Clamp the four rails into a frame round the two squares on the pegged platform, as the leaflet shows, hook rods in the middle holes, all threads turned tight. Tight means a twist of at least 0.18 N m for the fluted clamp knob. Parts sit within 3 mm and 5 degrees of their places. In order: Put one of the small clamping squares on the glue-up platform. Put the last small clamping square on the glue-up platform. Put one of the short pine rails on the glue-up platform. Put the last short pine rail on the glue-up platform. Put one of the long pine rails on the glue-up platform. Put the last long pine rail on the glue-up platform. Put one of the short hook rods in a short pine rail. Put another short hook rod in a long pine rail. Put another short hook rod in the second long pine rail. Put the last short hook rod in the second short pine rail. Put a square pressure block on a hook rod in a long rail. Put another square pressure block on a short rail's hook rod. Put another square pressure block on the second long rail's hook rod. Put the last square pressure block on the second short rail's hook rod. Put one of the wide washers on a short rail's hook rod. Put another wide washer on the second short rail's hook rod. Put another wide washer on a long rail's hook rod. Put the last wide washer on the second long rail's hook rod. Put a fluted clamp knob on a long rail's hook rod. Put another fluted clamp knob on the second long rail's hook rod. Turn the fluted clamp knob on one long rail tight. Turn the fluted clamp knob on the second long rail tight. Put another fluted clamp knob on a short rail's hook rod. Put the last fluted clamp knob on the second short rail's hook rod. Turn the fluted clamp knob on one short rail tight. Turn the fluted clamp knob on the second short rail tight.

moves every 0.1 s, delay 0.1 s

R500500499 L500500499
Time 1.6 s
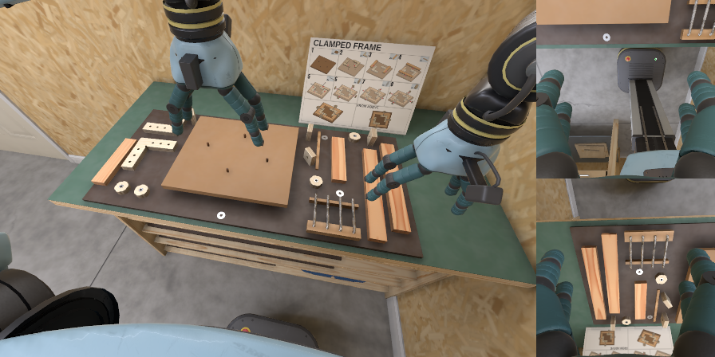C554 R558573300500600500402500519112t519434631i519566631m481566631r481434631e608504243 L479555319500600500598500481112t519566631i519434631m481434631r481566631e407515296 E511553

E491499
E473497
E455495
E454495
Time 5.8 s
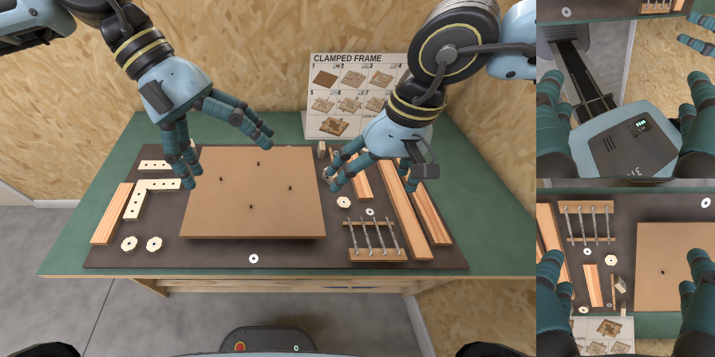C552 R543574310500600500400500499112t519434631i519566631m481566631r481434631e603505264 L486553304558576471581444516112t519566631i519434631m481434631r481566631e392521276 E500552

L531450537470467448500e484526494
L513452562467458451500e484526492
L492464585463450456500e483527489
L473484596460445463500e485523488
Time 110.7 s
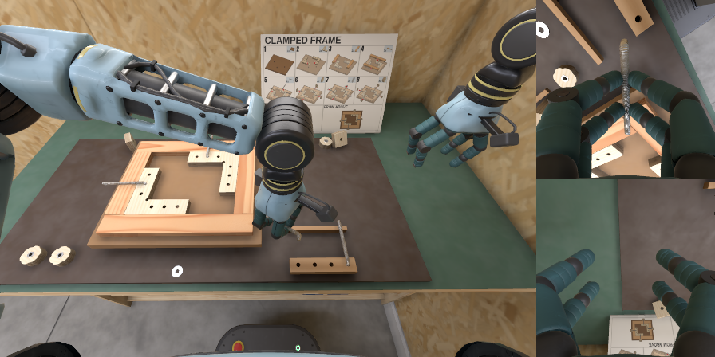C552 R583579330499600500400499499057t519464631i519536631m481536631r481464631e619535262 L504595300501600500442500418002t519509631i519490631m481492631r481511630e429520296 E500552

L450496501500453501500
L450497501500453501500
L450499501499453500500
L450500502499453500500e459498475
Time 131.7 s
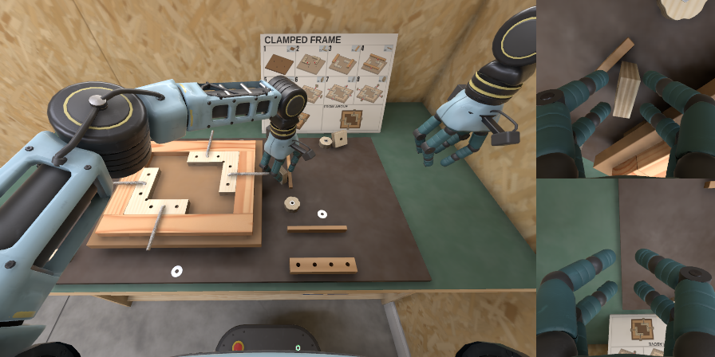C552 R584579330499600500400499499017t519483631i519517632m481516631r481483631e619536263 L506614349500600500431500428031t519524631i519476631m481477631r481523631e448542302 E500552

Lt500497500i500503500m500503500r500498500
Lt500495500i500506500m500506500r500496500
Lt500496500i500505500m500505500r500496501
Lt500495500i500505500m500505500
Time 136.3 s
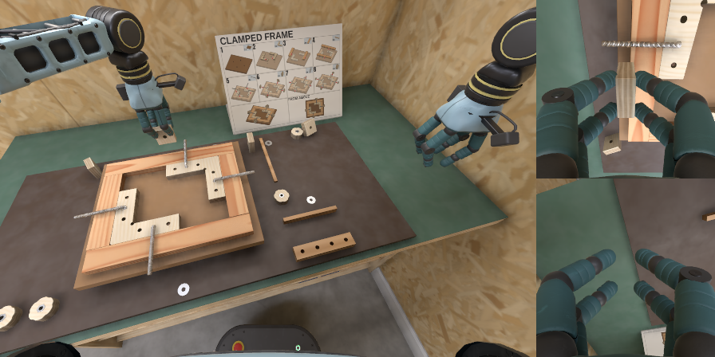C552 R584579330500600500400500499017t519483631i519517632m481516631r481484631e620536263 L430589361500600499527499404012t519514631i519486631m481486631r481515631e404529290 E500552

hold
hold
hold
hold
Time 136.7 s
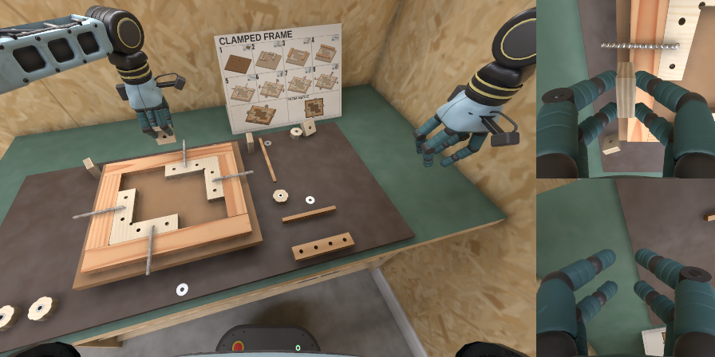C552 R584579330500600500400500499017t519483631i519517632m481516631r481484631e620536263 L430589361500600499527499404012t519514631i519486631m481486631r481515631e404528289 E500552

hold
L501498503
L502498508
L503504516
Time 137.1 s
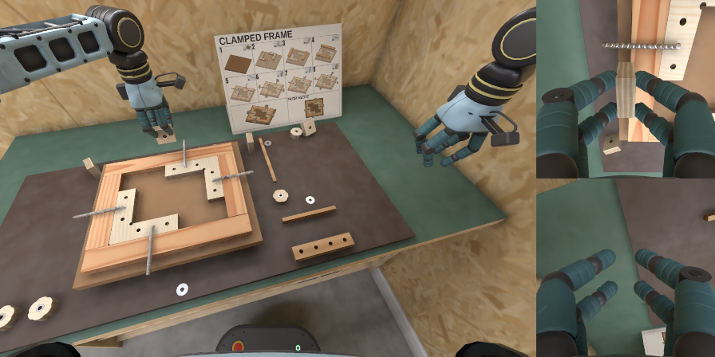C552 R584579330499600500400499499017t519483631i519517632m481516631r481484631e620536263 L430589362500600499527499404012t519514631i519486631m481486631r481515631e404529290 E500552

L504512522
L504521525501501500500
L504526524
L503525517
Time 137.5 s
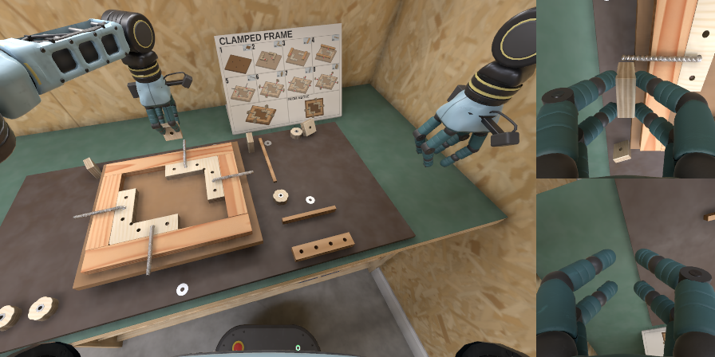C552 R584579330500600500400500499017t519483631i519517632m481516631r481484631e620536263 L431594370500600499526499404012t519514631i519486631m481486631r481515631e412533295 E500552

L502520510
hold
L500504500
hold
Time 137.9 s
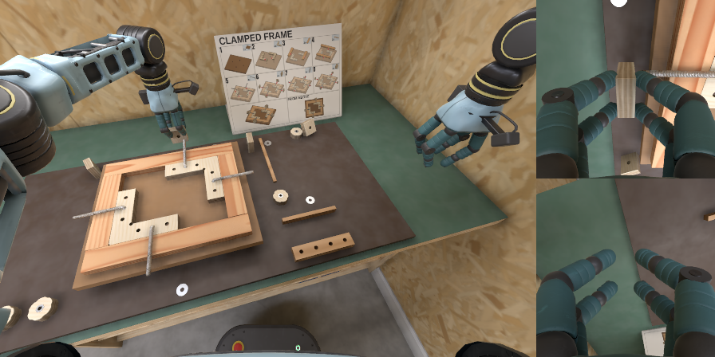C552 R584579330499600500400499499017t519483631i519517632m481516631r481484631e620536263 L432600374500600500526500403012t519514631i519486631m481486631r481515631e418538298 E500552

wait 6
L501500498
L502501498
L503502498
L503503499
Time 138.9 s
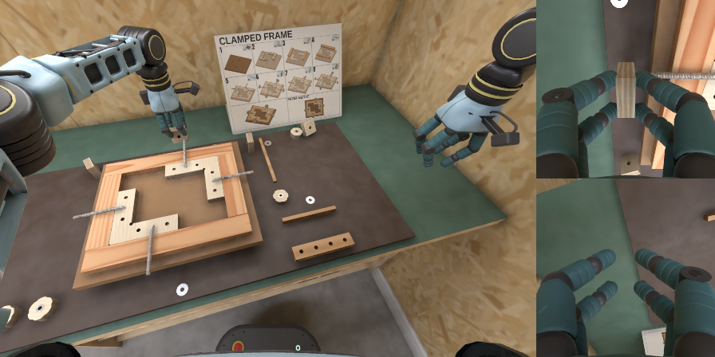C552 R584579330499600500400499499017t519483631i519517632m481516631r481484631e620536263 L432600374500600500526500403012t519514631i519486631m481486631r481515631e418539299 E500552

L504504499
L504504499500501499500
L504504499
L504503498
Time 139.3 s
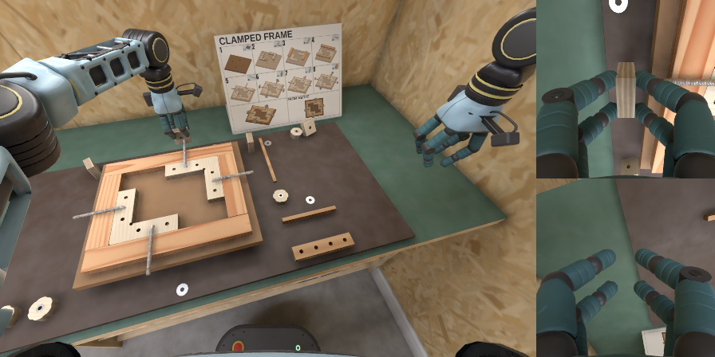C552 R584579330499600500400499499017t519483631i519517632m481516631r481484631e620536263 L434602374500600500526500403012t519514631i519486631m481486631r481515631e419539299 E500552

L504503496
L503501494
L501500492
L501499491
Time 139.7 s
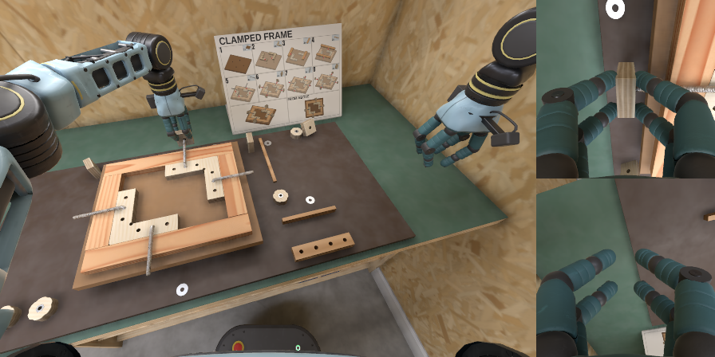C552 R584579330499600500400499499017t519483631i519517632m481516631r481484631e619536263 L436603374500600500525500403012t519514631i519486631m481486631r481515631e419540299 E500552

L501499491
L501498492
L501498492e496494497
L501498492
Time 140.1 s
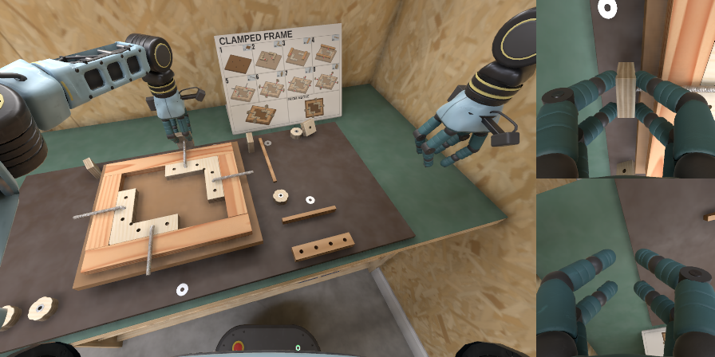C552 R584579330499600500400499499017t519483631i519517632m481516631r481484631e620536263 L436603371500600500525500403012t519514631i519486631m481486631r481515631e415538298 E500552

L500499492
L500499492
L501500492
L501499492
